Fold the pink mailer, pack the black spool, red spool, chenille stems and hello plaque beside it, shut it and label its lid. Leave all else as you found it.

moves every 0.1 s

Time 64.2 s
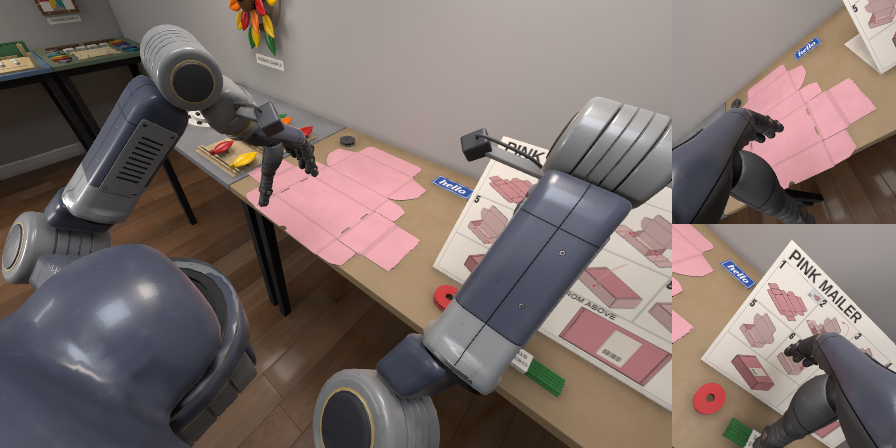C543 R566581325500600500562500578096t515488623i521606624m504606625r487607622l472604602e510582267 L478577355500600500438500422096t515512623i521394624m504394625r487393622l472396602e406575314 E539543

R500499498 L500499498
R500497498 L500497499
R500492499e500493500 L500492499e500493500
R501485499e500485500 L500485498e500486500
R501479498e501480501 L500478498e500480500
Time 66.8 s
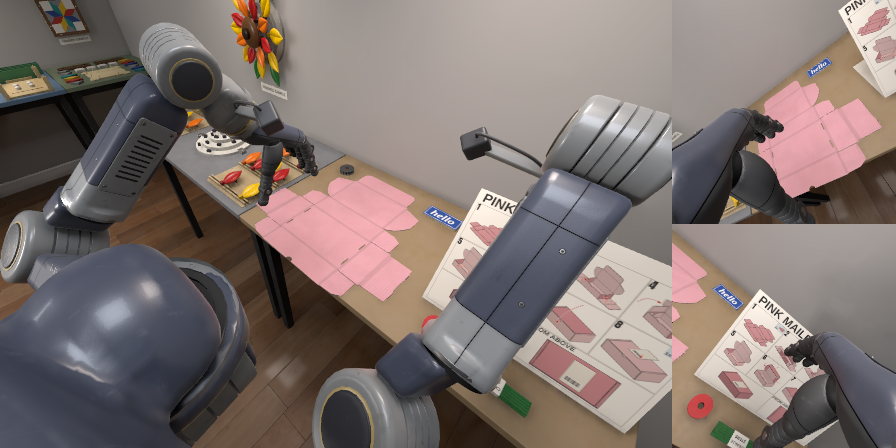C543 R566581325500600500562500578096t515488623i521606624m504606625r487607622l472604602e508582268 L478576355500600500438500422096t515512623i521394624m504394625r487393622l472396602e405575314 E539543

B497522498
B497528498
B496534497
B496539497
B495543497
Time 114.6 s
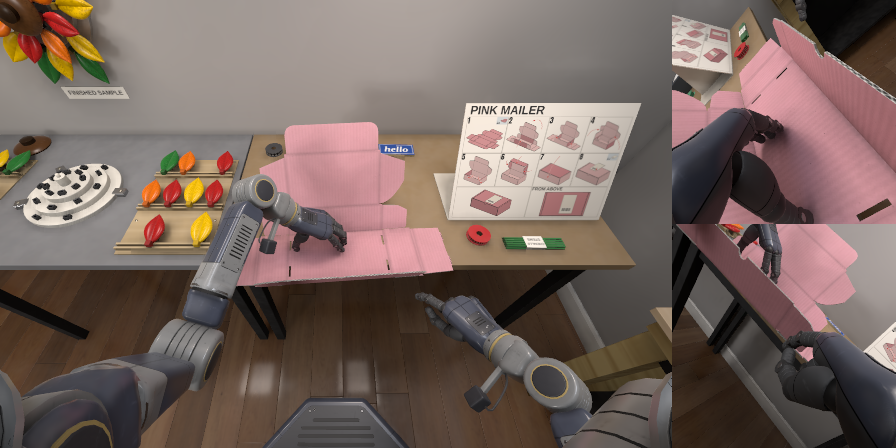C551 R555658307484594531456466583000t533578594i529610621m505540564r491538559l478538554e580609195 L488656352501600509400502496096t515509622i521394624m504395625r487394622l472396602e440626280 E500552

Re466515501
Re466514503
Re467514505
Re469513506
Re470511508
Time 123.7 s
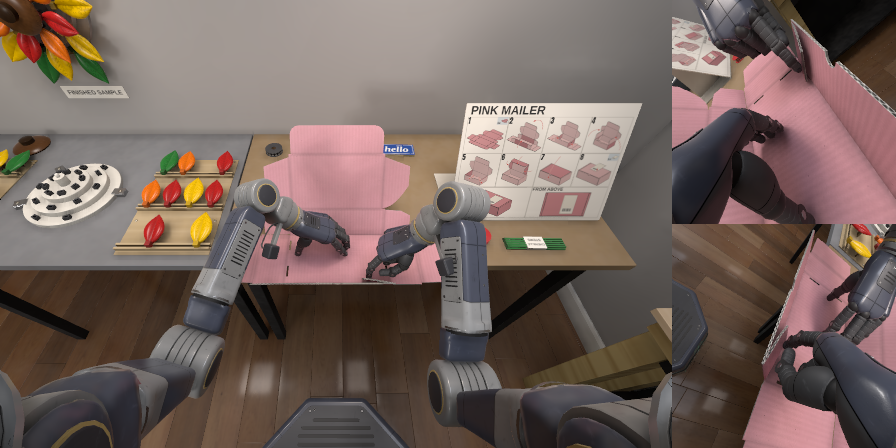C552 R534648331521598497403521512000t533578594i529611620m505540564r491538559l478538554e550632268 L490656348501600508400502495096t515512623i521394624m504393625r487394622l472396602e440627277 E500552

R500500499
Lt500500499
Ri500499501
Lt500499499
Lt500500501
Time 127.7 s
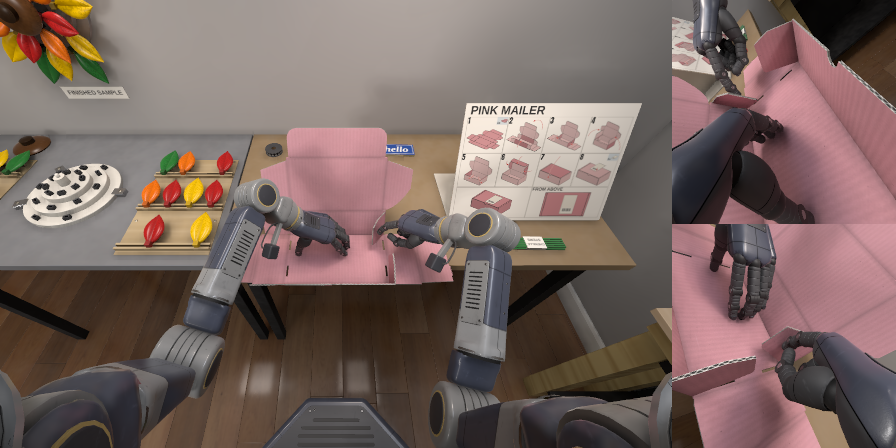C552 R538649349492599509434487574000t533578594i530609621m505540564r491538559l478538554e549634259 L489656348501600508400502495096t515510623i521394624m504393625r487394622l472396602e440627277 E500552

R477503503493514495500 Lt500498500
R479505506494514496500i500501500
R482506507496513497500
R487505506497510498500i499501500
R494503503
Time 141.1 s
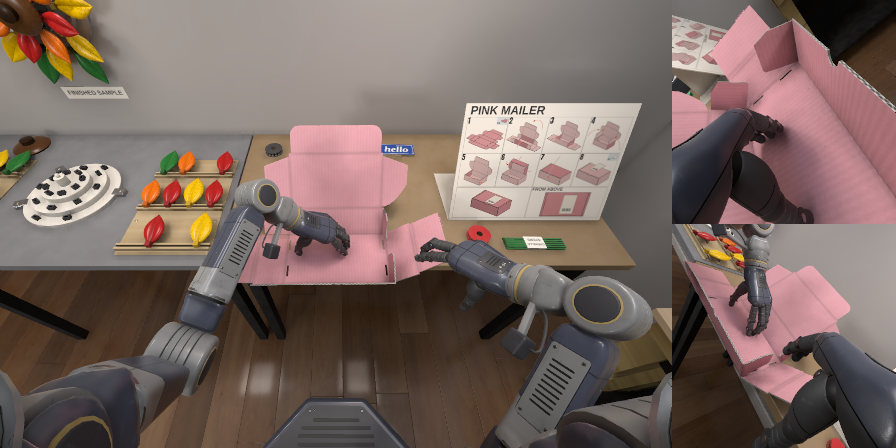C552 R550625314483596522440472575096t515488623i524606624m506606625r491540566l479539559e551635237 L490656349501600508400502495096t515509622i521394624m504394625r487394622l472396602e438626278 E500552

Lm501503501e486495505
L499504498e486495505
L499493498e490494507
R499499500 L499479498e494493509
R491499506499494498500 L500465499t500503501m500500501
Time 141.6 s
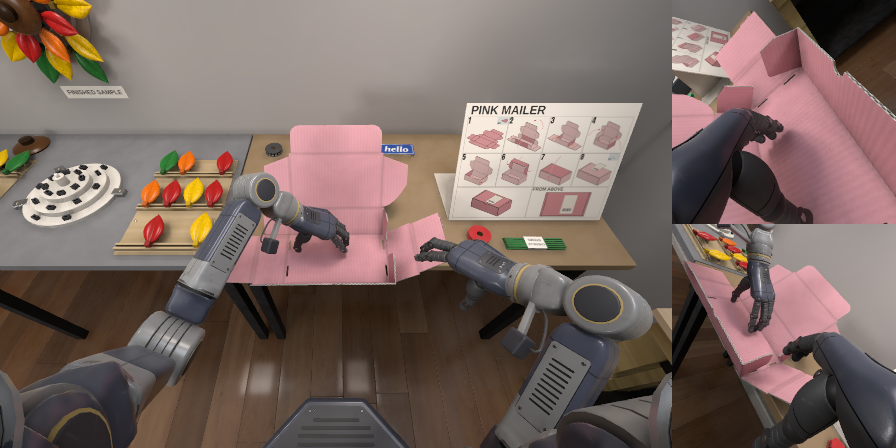C552 R549625315483596521439473574096t515488623i524606624m506606625r491540566l479539559e551635237 L489650348500600507400500495096t515508623i521394624m505396626r487394622l472396602e432623281 E500552

R481499514498487496500 L499459498t500504500m499498499
R475499520497484496500 L493460495500496499500e491492508
R473498522497483495500 L486465490500491497500m499498499e488498497
R473498522498482495500 L478476484500487496500
R473498521498482495500 L474487480500485496500
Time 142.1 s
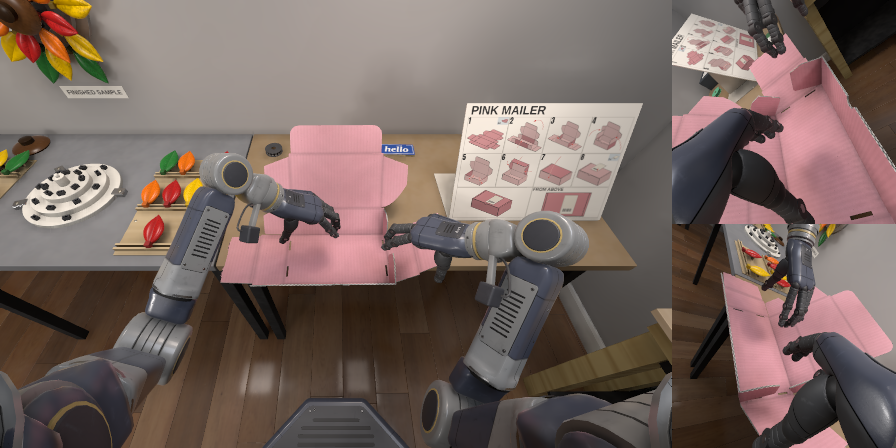C552 R536625325486598511416482552096t515488623i524606624m506606625r491540566l479539559e546634259 L482633343503600508402505480096t515512622i521394624m504394625r487394622l472396602e427622280 E500552

R473498521498483495500 L472494479499484496500
R473498522498483496500 L472496479499483495500
R474499522498482496500e501488532 L472496480500483495500
R474500522498482495500e506487531 L473496480500483496500
R474505522498483495500e503487527 L474497479500483496500
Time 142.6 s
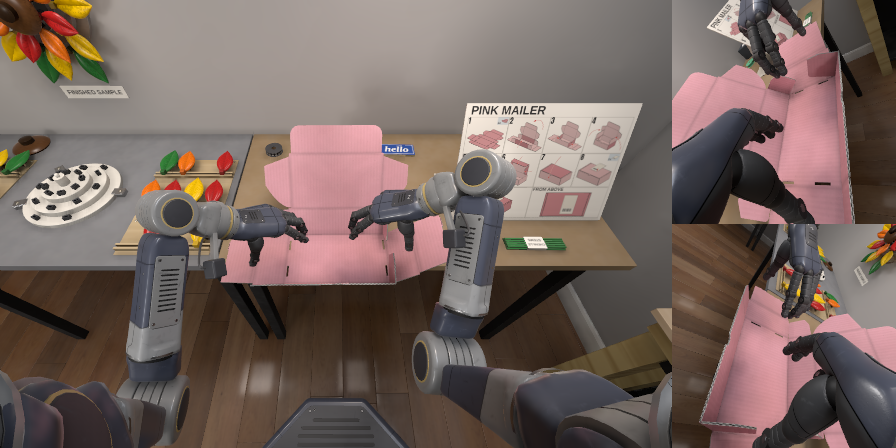C552 R521625338494600503403493521096t515488623i524606624m506606625r491540566l479539559e544627277 L467630332510599510415513450096t515512622i521394624m504394625r487394622l472396602e430631260 E500552

R473512522499484496500 L474498477500484495500
R479523518501488497500 L475500475501484495500
R485533513502492497500 L478503472502484496500
R491538509503495498500 L481505468503483496500
R493538508503497499500 L482508466504483496500
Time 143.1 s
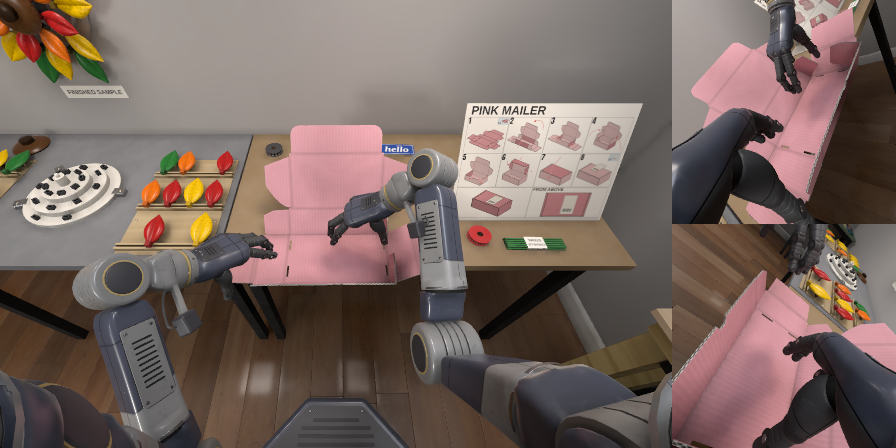C552 R511641346499600504400499503096t515488623i524606624m506606625r491540566l479539559e544625281 L455632317515597519437524426096t515512622i521394624m504394625r487394622l472396602e450635238 E500552

R495536507503498499500 L484510464504484497500
R495533506503498499500 L485512464505485497500
R496526504 L485521467505486497500e568470479
R498518501 L486532472504487497500e559469492
R500512500501500500500 L490539484502492498500e535479498
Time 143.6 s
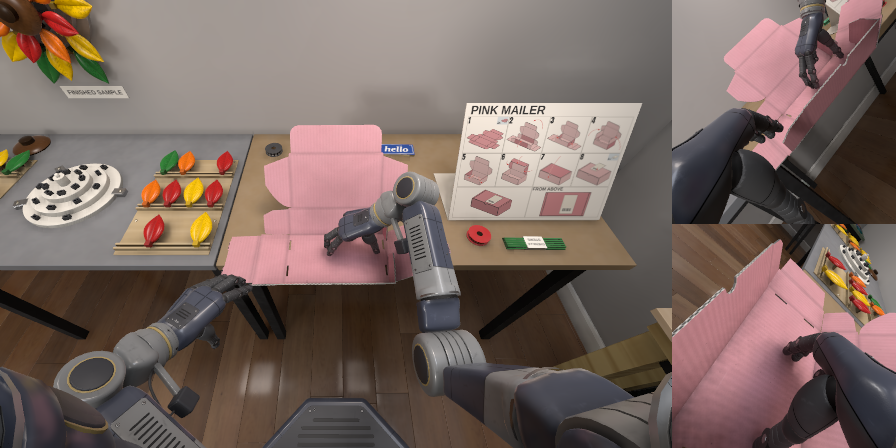C552 R509655349500600506400500501096t515488623i524606624m506606625r491540566l479539559e544627278 L447643301514594531460534415096t515512622i521394624m504394625r487394622l472396602e486622225 E500552

R500510499 L495542496e512492499
R500507499 L497537502500500500500
R500507498m499500501 L498528502
L499515502
L499505501
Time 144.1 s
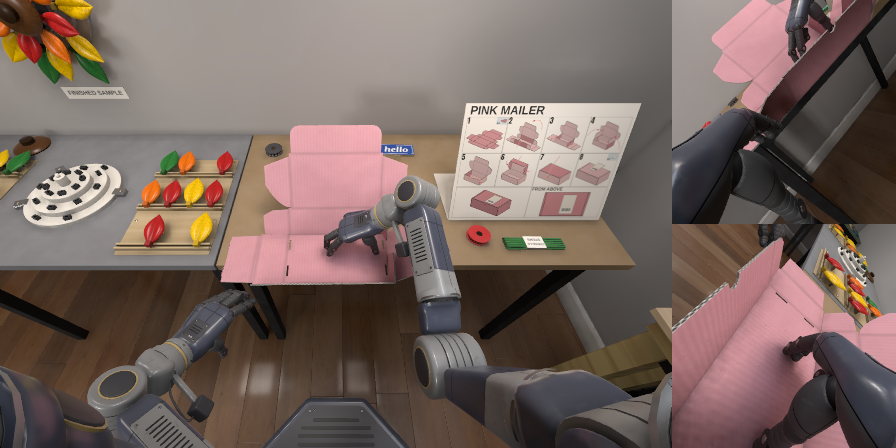C552 R509656350498600508400498501096t515487623i524606624m507606624r491540566l479539559e545628278 L446658302514594531461535415096t515512622i521394624m504394625r487394622l472396602e489621225 E500552

Rm499501502
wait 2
Rt500501500
hold
Rm499502501 L499500501
hold
Rt500501500m498502501
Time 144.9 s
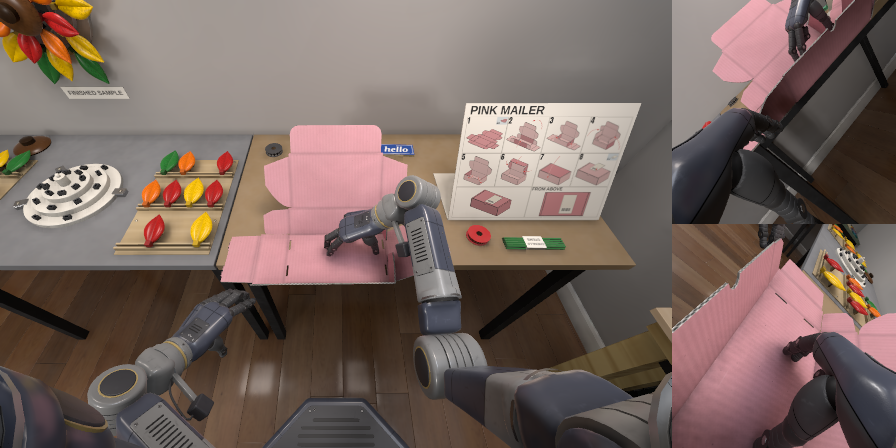C552 R509656350498600508400498501096t515488622i524606624m507606625r491540566l479539559e545628278 L446658302514594531461534415096t515512622i521394624m504394625r487394622l472396602e488621225 E500552

hold
Rt500502500
Rt500504501
Lt514492503i501494498m500498500r500499500
Rt501504501 Lt545466499i502485493m500486497r500493498l499499499
Lt560436482i504470481m500473492r498484493l497496498
Lt543414461i505470478m501462482r496470482l492489492
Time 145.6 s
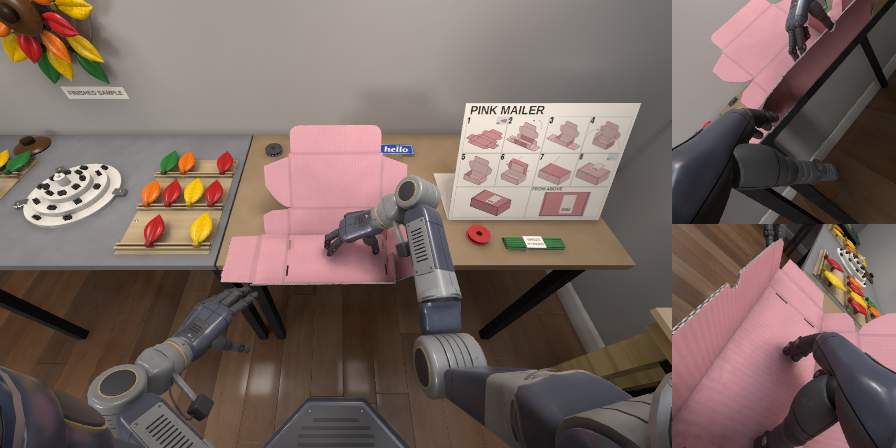C552 R509656350498600508400498500096t515490623i524606624m506606625r491540566l479539559e545628278 L446658302514594531461534415081t569469616i524372612m504373621r486382617l471395602e488621225 E500552

Lt504416453i504476479l489481483
Rm499502501 Lt482444467i502490489r497480484l492487488
Lt481475486m500496497r499491492
Lt488495501i501501501m500504503r499496497l499500500
Lt493506510i502507507m500546518r501517513l499505504
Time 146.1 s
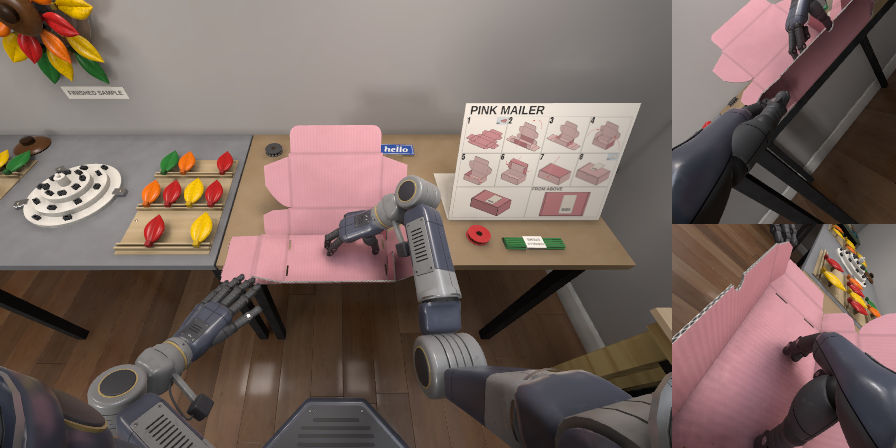C552 R509656350498600508400498500096t515490623i524606624m506606626r491540566l479539559e545628278 L446658302514594531461534415026t559400577i527361602m505357612r483357600l462381591e488621225 E500552

Lt489513515i503516513m500594498r504573518l505540515
Lt481518515i502525517m501596459r507602483l514575497
R499507499 Lt479515509i501518511m502559442r506582448l516573463
Lt484510504i501509504r504536446l506542451
Rm498503500 Lt492505501i500502500l505509468
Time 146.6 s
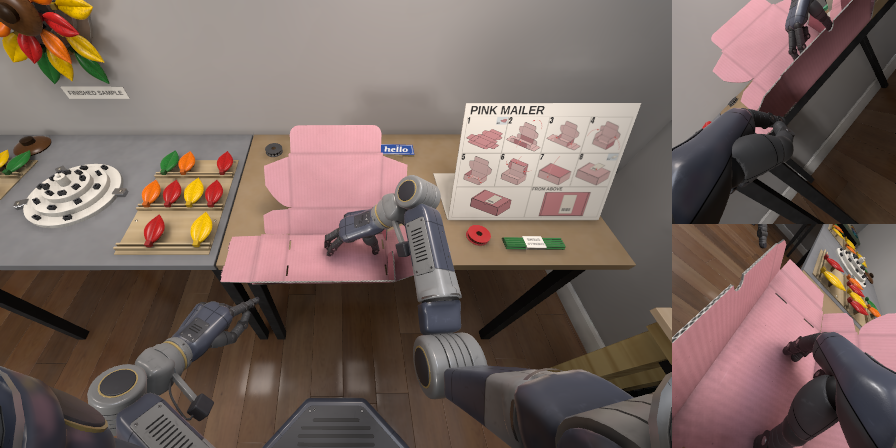C552 R509656350498600508400498500096t515490623i524606624m507606626r491540566l479539559e545628278 L446658302514594531461534415000t534420594i529390622m506461570r490464566l477464561e488621225 E500552

Lt498503500m500500493l504499491
Lt500502500i500501500m500499495r500499494l501499496
Li501497498
Li501497498l500499497
hold
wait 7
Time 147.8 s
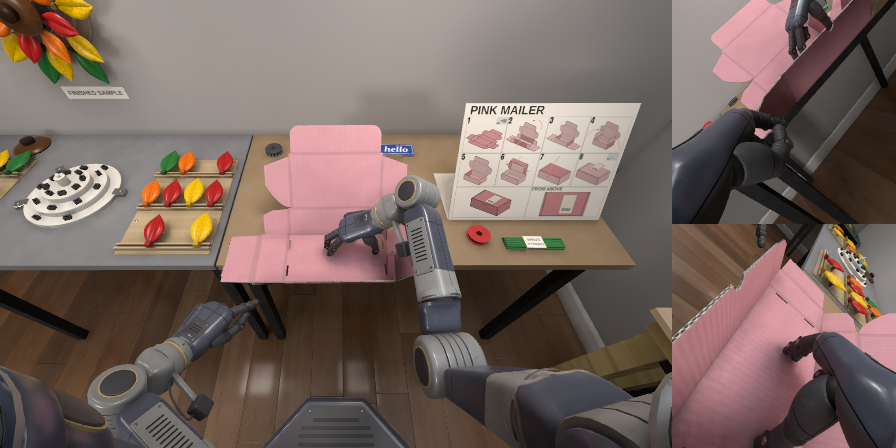C552 R509656350498600508400498500096t515490623i524606624m507606625r491540566l479539559e544628278 L446658302514594531461534415000t533422594i529394624m506460564r490463559l478463554e488621225 E500552

L501498513499502500500
L502496526499504501500
L498493531498510501500
Rt501502500 L494490530498515501500
L495489528498517502500
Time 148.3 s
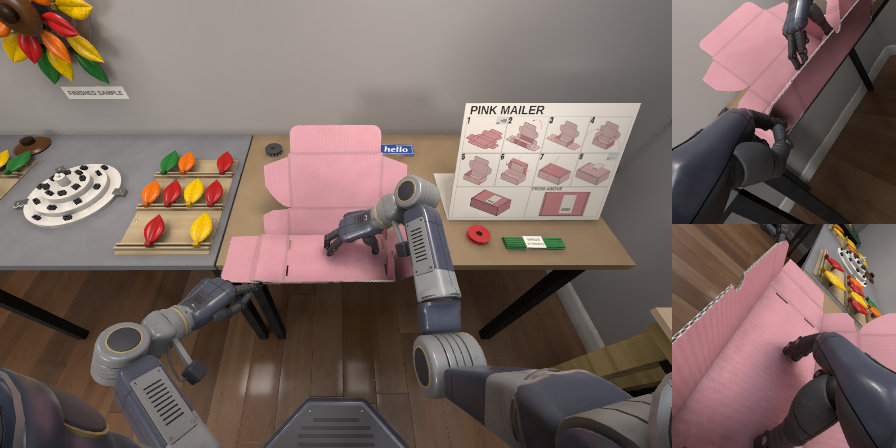C552 R509656350498600508400498500096t515490623i524606624m506607625r491540566l479539559e544628278 L445655314517595526448531420000t533422594i529394624m506460564r490463559l478463554e472630229 E500552

Rt501502501m498503501 L498490525497517502500i500496498
Rt501502501 L501491522497517503500i500495497
L504492520497517504500i500494496
L506493519496516505500
L508493518496516505500i501494495
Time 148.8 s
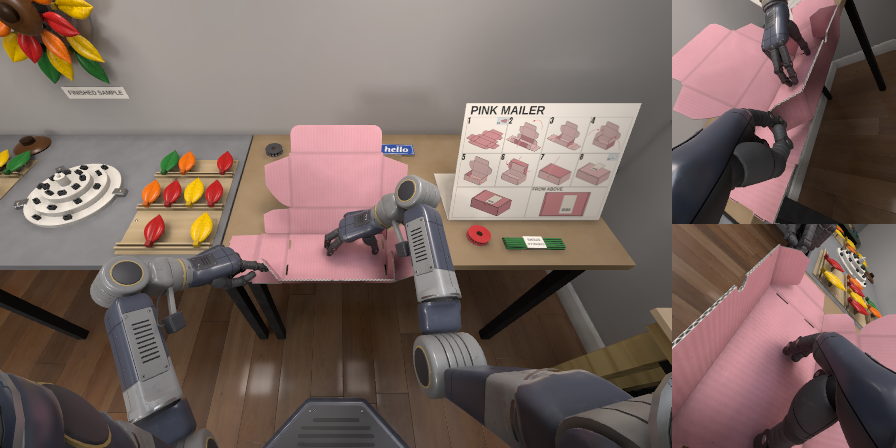C552 R509656350498600508400498500096t516491623i524606624m506606626r491540566l479539559e545628278 L446651326517598514423522439000t533422595i528393623m506460564r490463559l478463554e445636243 E500552

L510494516496516505500i501496496
Rt501501500m499504500 L511494514496516506500i501496496
L514495513497515508500e472491527
L518495512497515509500i500496497
L521496508497514509500i500497499
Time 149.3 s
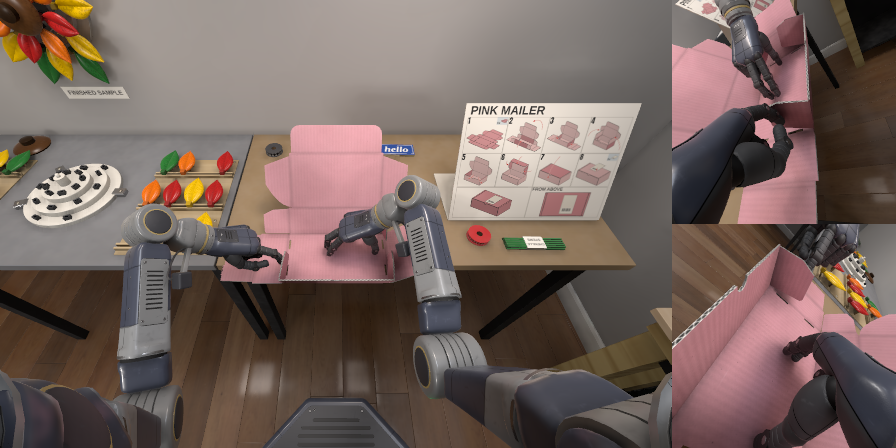C552 R509656350498600508400498500096t516491623i524606624m506606626r491540566l479539559e545628278 L452648333505600502407506464000t533422595i529390618m506460564r490463559l478463554e428632258 E500552

L523497504497513510500
L524498498497511512500
Rm499504499 L525500492498509513500i500498501
L521502488498506511500i500499501
Rt500501500 L514502487498503508500
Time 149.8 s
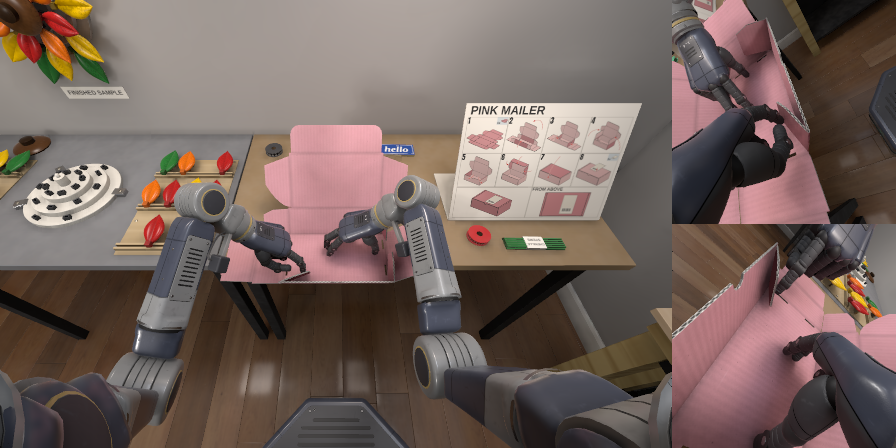C552 R509656350499600508400498501096t516491623i524606624m506608625r491540566l479539559e545628278 L464648331484599498403483483000t533422595i528388619m506460564r490463559l478463554e426628268 E500552

Rm499502500 L507502491499501505500i501500501
Li501500501
Rm500500501
L500500500i501501501
Rm500499501
Li501502501
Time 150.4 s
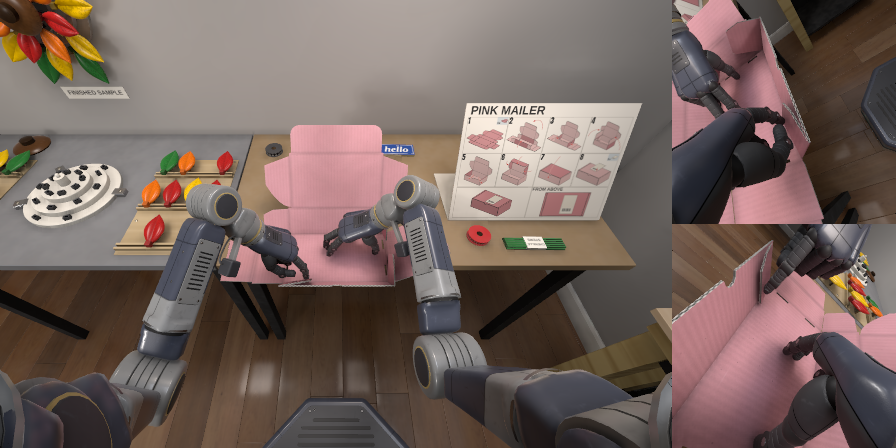C552 R509656350499600508400499501096t516490622i524606624m506609624r491540566l479539559e545628278 L466648329480598497404479484000t533422595i529389621m506460564r490463559l478463554e427628268 E500552

Rm500499502 Li501502501
Rm500498502
Li501502501
L500501499i501502501
Rm500497501 Li501502501
hold
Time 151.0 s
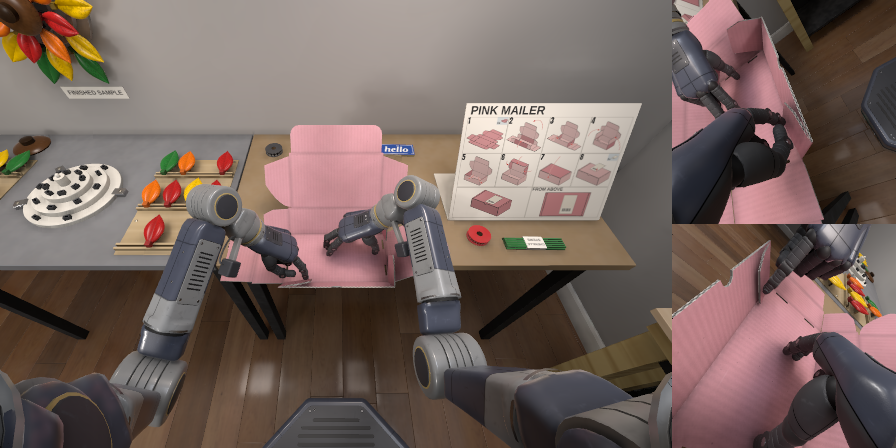C552 R509656350498600508400498501096t516490622i524606624m506608625r491540566l479539559e545628278 L466648329480598497404479484000t533422595i529390622m506460564r490463559l478463554e427628268 E500552

Rm501496501
Rm501496502 Li501501500
Rt499502501
L498499501500500500500
Rm500496501 L490496509500500498500i501502500
Rm501495501 L480493517501498495500
Rt499502500 L470495515502496490500
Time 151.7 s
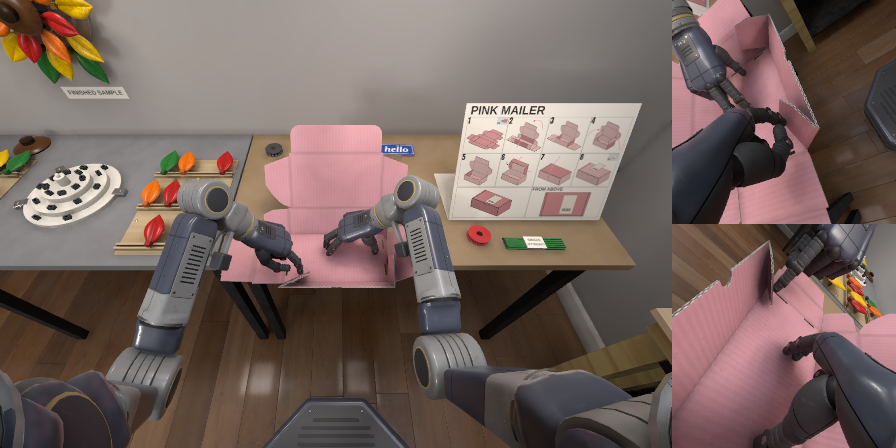C552 R509656350498600508400498501096t516490623i524606624m506608625r491540566l479539559e545628277 L461647333483599497403483482000t533422595i530392622m506460564r490463559l478463554e425627269 E500552

L465499508503494487500i499499500
L466503498503491487500
Rt499503501m500495502 L469505495503489488500
L471506507504490490500
L471507522504493490500
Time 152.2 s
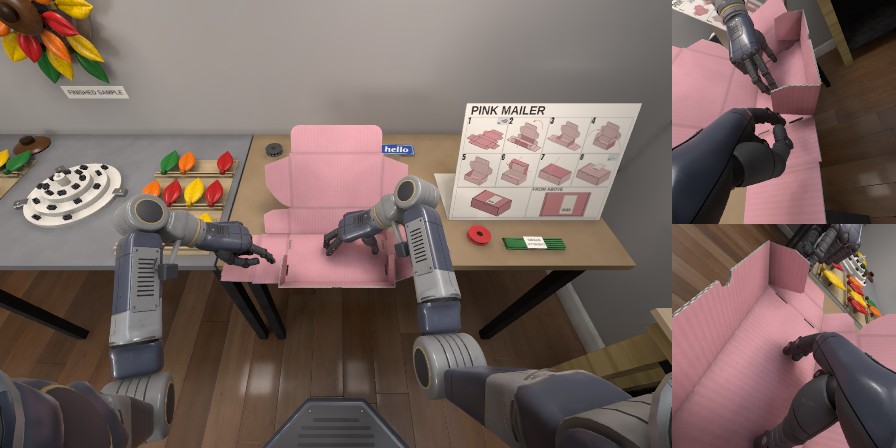C552 R509656350498600508400498501096t515490623i524606624m506607625r491540566l479539559e545628278 L445648336507600503406507466000t533422595i529391621m506460564r490463559l478463554e425630261 E500552

L471508534503495491500
Rt500502500m501494501 L473507540503497492500
L477507541503498493500
L482507540503498495500
Rm501494502 L492509536502499497500
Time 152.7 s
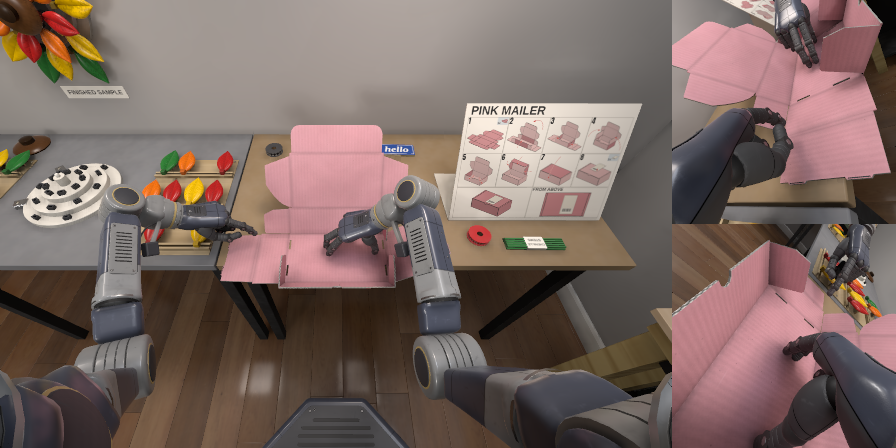C552 R509656350498600508400498501096t515490623i524606624m506607625r491540566l479539559e545628277 L431653356521597509411523462000t533422595i529391621m506460564r490463559l478463554e417622274 E500552

L501510532
Rt500503501 L506511530
L509510528
L512508522
L513505514501499500500
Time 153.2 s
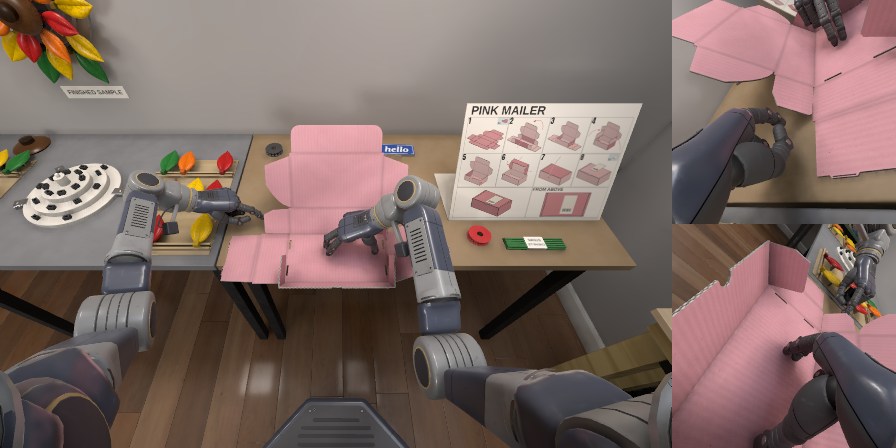C552 R509656350498600508400498501096t516490623i524606624m507607625r491540566l479539559e545628277 L434658372522597509411524462000t533422595i529391621m506460564r490463559l478463554e417612288 E500552

L514499499501498499500e502506494
Rt499502500m500493502 L514493484501498498500
L509490474502497497500
L505489470502495496500
L508489470502494495500i501500500
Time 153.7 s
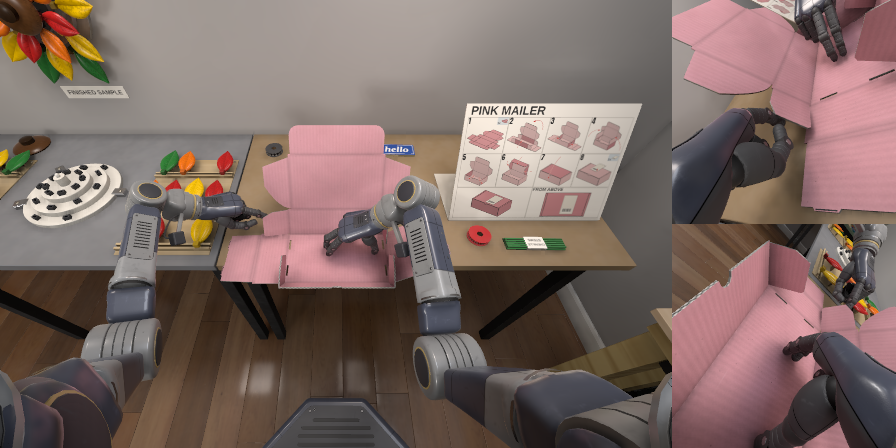C552 R509656350498600508400498501096t515490623i524606624m506607625r491540566l479539559e545628277 L439655364526596513414529457000t533422595i528391622m506460564r490463559l478463554e419622276 E500552

L513490472501493496500i501499500
L518491474500491500500
L522491477498490503500
Rt500502500 L526492480497488504500i501499499
L529494484496487505500
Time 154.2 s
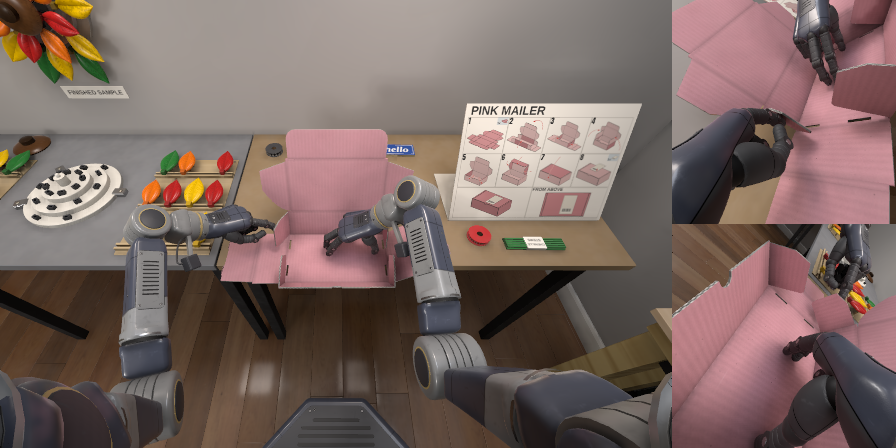C552 R509656350498600508400498501096t515490622i524606624m506607625r491540566l479539559e545628277 L449650352522596517424528442000t533422595i528391622m506460564r490463559l478463554e430632259 E500552

L529496488494487506500i502499499
L526496492493487507500
Rt501501501 L525497495493487507500
L525499499492486507500i501498499
Rm501492501 L525503502493485506500
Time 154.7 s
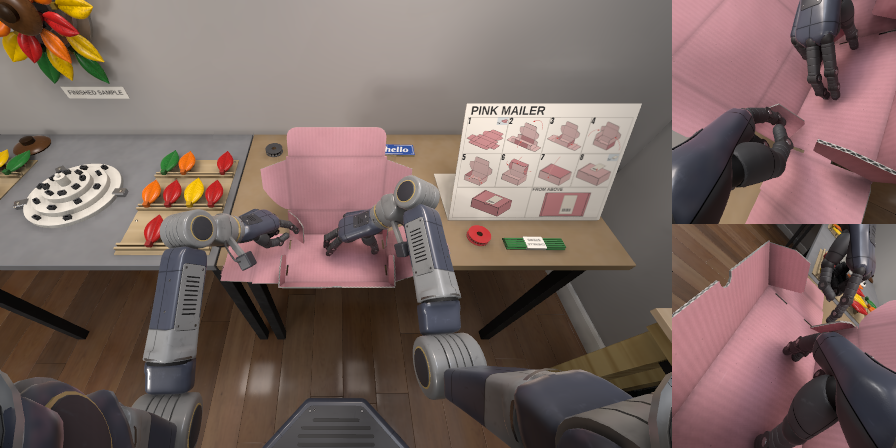C552 R509656350498600508400498501096t515491623i524606624m506607625r491540566l479539559e545628278 L463649348507599508439510421000t533422595i529390621m506460564r490463559l478463554e436634256 E500552

L523505505494485505500
L520506507495486503500i500499500
Rt501502500 L515505508496488502500
L508504504498493501500
L503501501
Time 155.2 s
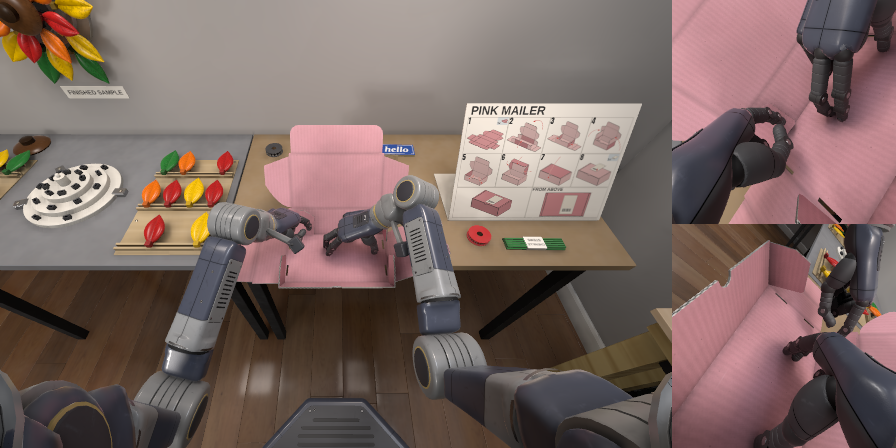C552 R509656350498600508400498501096t515490623i524606624m506606625r491540566l479539559e545628277 L471651350500600500458500409000t533422595i529389621m506460564r490463559l478463554e437633261 E500552

Rt501503501
Rm500493502
hold
Li500500501
Rm501492502
Rt501502500 L498499498500501500500i499500500
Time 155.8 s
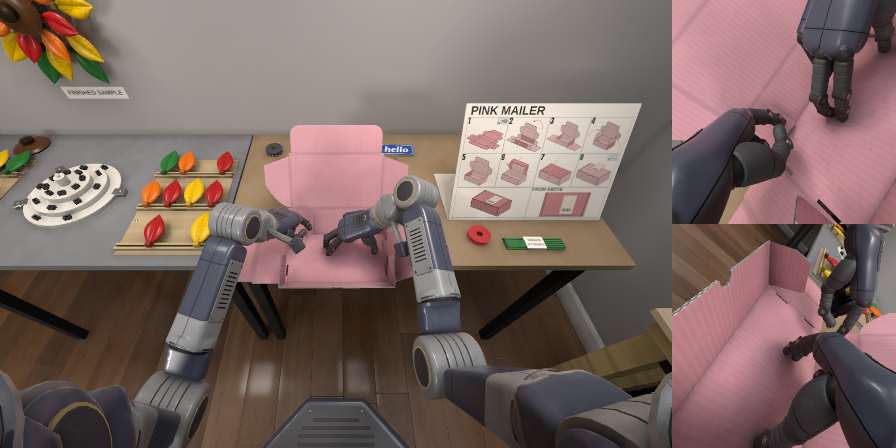C552 R509656350499600508400498501096t515491623i524606624m506607625r491540566l479539559e545628277 L471651351500600500458500409000t533422595i529390622m506460564r490463559l478463554e437633261 E500552

L490493491501504500500i499502500
L480487486502507499500
Rt501502501m500492503 L470483487503509496500i500499499
L464480492503509494500
L468480497500503490500
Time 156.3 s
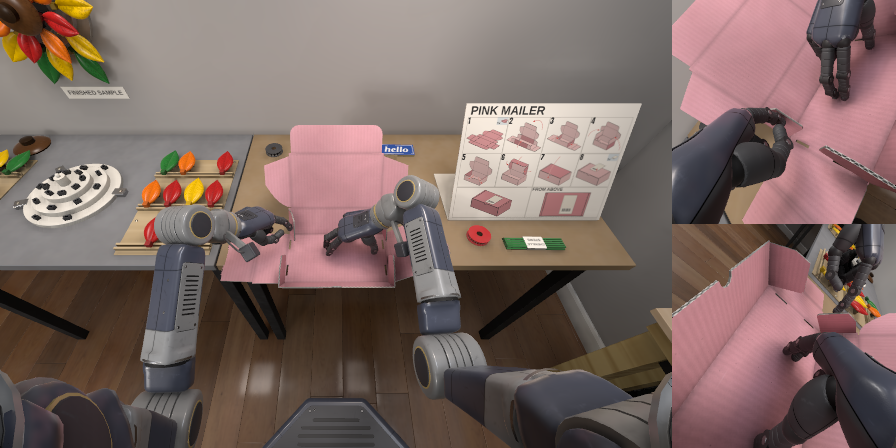C552 R509656350498600508400498501096t515491623i524606624m506607626r491540566l479539559e545628278 L457643345507600505447508415000t533422595i529390621m506460564r490463559l478463554e436634257 E500552

L476482500496496487500
L481485501493492486500
Rt501501500m500492501 L484487502493490485500e489496507
L487490502493491485500
L488493501492492486500
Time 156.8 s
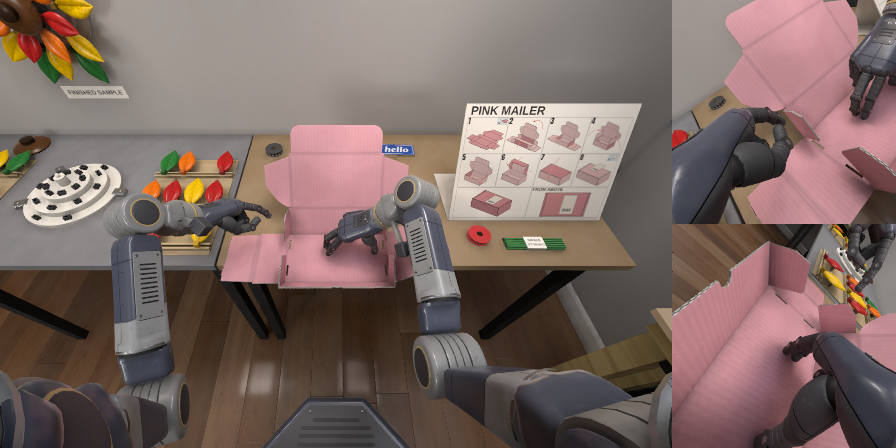C552 R509656350498600508400498501096t515491623i524606624m506606625r491540566l479539559e545628277 L449636346535594497463510408000t533422595i529390621m506460564r490463559l478463554e431632260 E500552

L489497501491492486500
L490501501491493485500
L491504501491494485500
L491505501491494486500
L492505501490494486500
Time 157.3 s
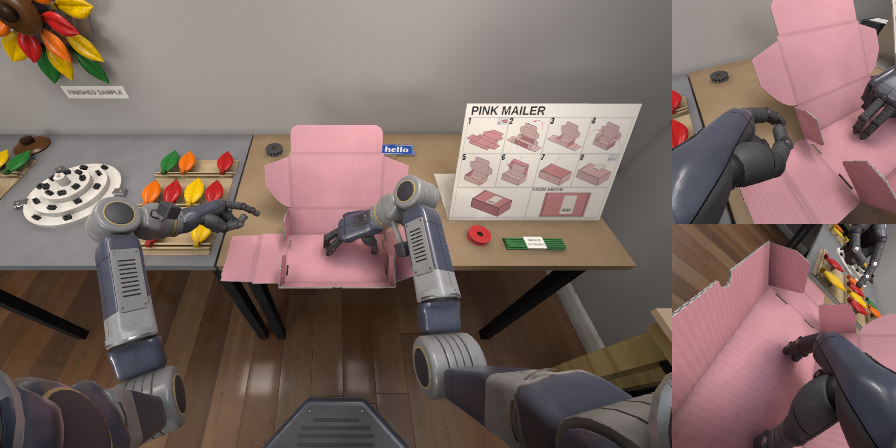C552 R509656350498600508400498501096t515490623i524606624m506606625r491540566l479539559e545628277 L444636346560579488477502403000t533422595i529390621m506460564r490463559l478463554e429631262 E500552

L492506501490494485500
Rm501493501 L492506501491494485500
L493505501492495487500
L496503500495497492500
hold
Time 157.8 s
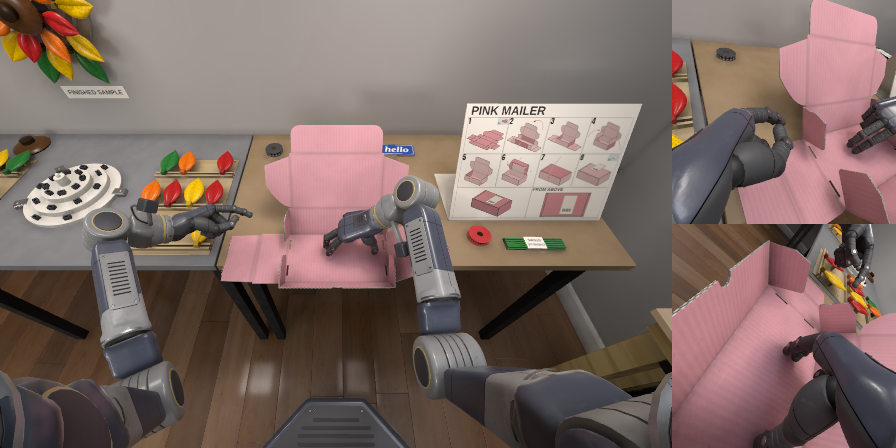C552 R509656350498600508400498501096t516490623i524606624m506606625r491540566l479539559e545628277 L441638346577561484485493401000t533422595i529390621m506460564r490463559l478463554e428630263 E500552

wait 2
Rm501493502
hold
L502499499
Rm500493502
hold
L501500500
hold
Li498502501m500501502
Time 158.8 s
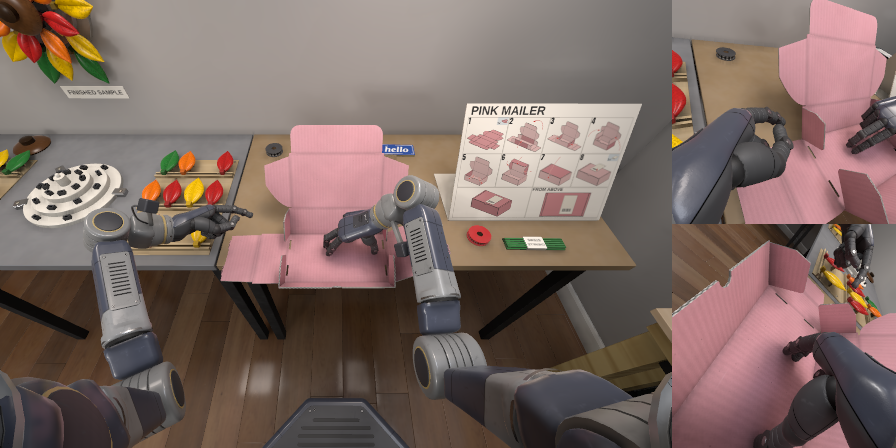C552 R509656350498600508400498501096t515490623i524606624m506606625r491540566l479539559e545628277 L442638346577562484485493401000t533422595i529390621m506460564r490463559l478463554e428630263 E500552

Lt501513513i492506503m500500509
Lt502529523i493506503m500499509
Lt503528521i495507503m500499510
Rm501493502 Lt504531515i498507503m500497510
Lt505541511i499504502m499497510
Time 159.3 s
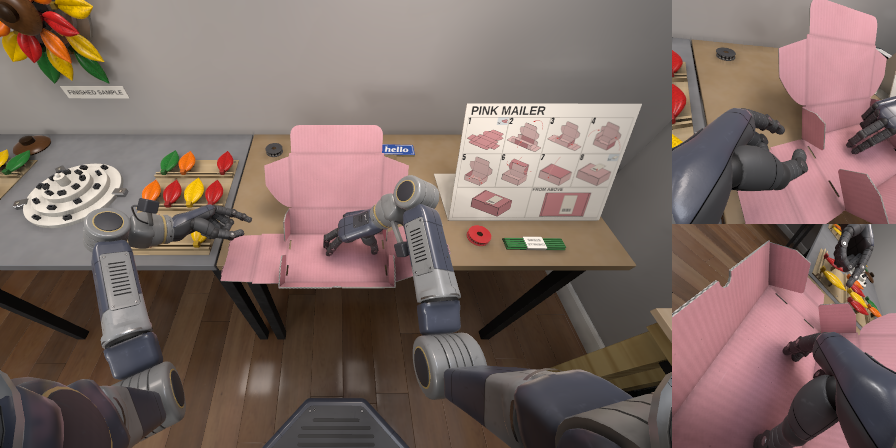C552 R509656350498600508400498501096t516490623i524606624m506606625r491540566l479539559e545628277 L442638346577562484485493401013t537457619i521399626m506459579r490463559l478463554e428630263 E500552

Lt505543507i500500501m499496510
Lt504544500i500497499m499495510
Rm500493502 Lt502544491m500494510
Lt500538488m500493510
Lt499526490m500492509
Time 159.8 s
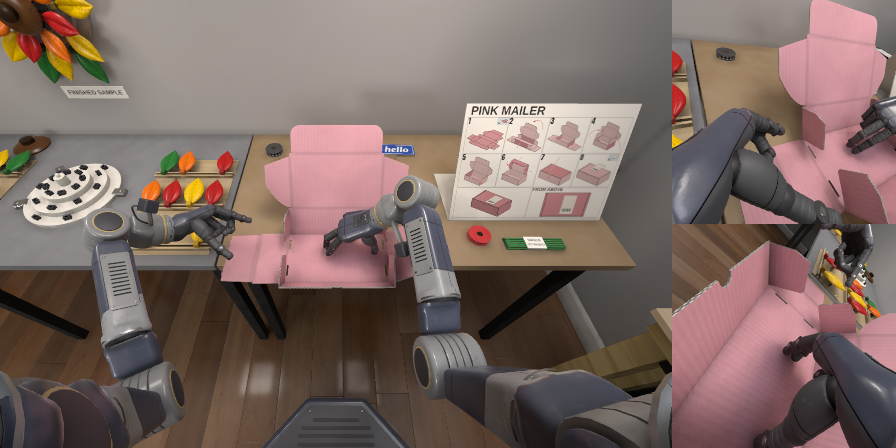C552 R509656350498600508400498501096t516490623i524606624m506606625r491540566l479539559e545628277 L442638346577562484485493401084t541523616i521399626m505450595r490463559l478463554e428630263 E500552

Lt499513494m500491509
Lm500490509
Lm500490508
Lm500489507
Lm500488507
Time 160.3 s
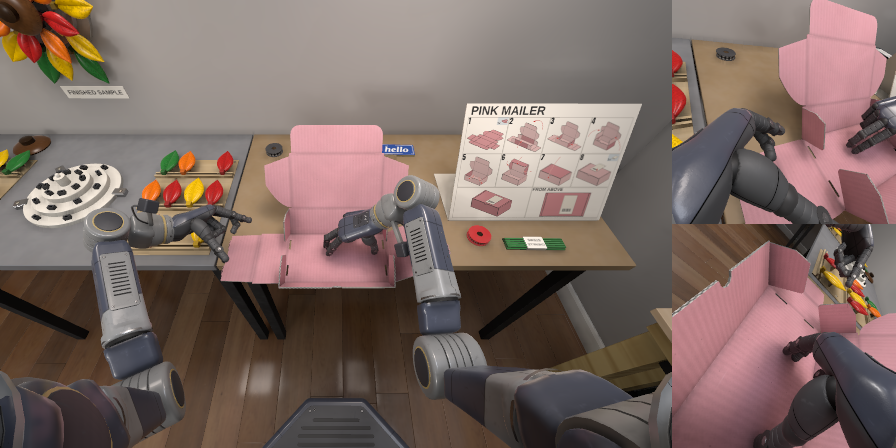C552 R509656350498600508400498501096t516490623i524606624m506606625r491540566l479539559e545628277 L442638346577562484485493401096t541529614i521399626m505435608r490463559l478463554e428630263 E500552

Lm500487506
Lm500487505
Lm499489504
Lm499492504
Lm500494504
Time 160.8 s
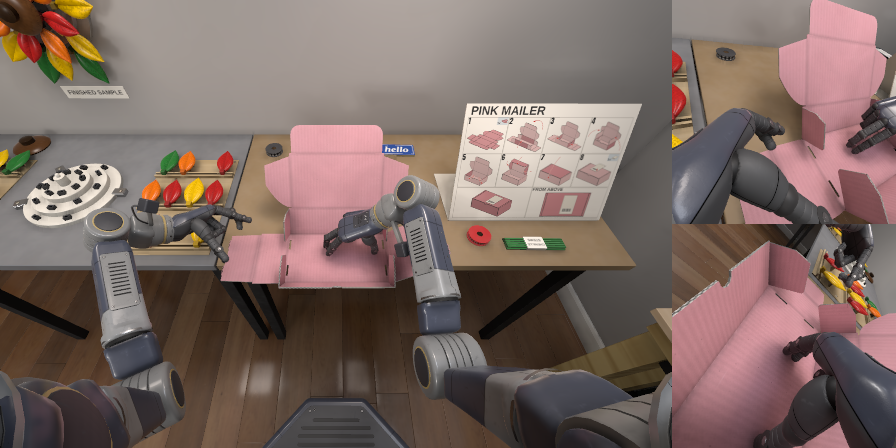C552 R509656350498600508400498501096t516490623i524606624m506606625r491540566l479539559e545628277 L442638346577562484485493401096t541529614i521399626m504417616r490463559l478463554e428630263 E500552

Lm500495503
Rm501494502 Lm500495503
Lm500495503
Lm500496503
Rt500501500 Lm500495503
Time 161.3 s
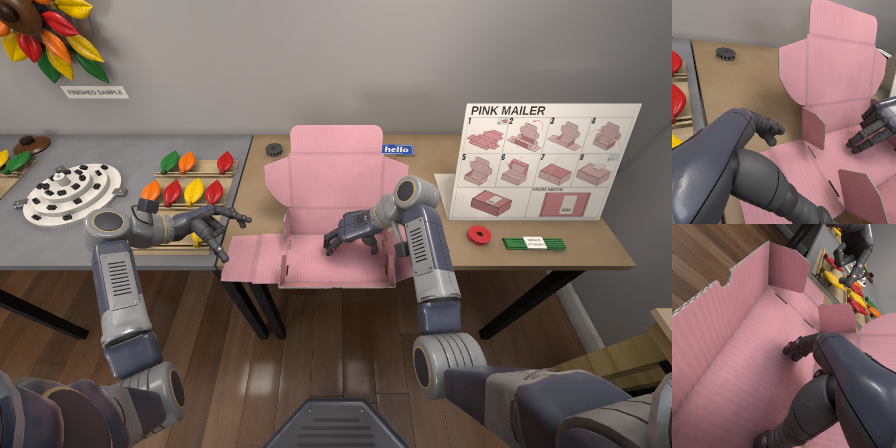C552 R509656350498600508400498501096t516491623i524606624m507606626r491540566l479539559e545628277 L442638346577562484485493401096t541529614i521398626m504409621r490463559l478463554e428630263 E500552

Lm500495502
Lm500495502
Lm500495502
Rm500493501 Lm500495502
Lm500495502
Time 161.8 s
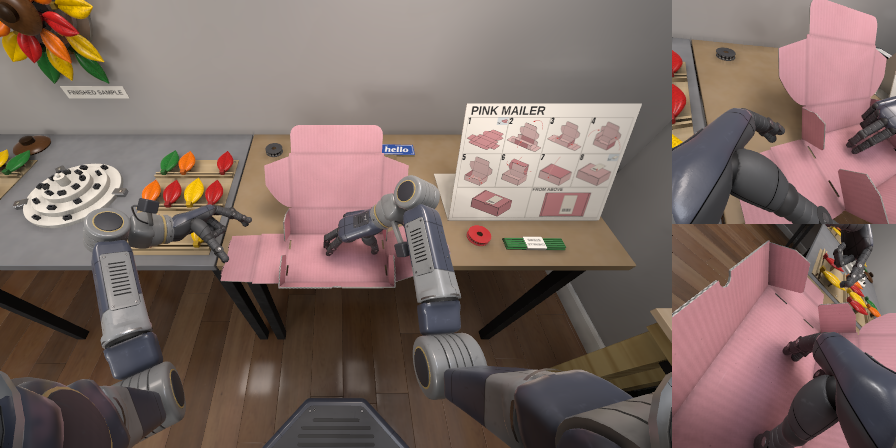C552 R509656350498600508400498501096t515490623i524606624m506606625r491540566l479539559e545628277 L442638346577562484485493401096t541529614i521398626m504401625r490463559l478463554e428630263 E500552

hold
hold
hold
hold
hold
hold
hold
hold
Rt501502500
hold
hold
hold
Rm501493502
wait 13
Rm500492502
R502503497
R502491496
R502475496t500499501m500492502
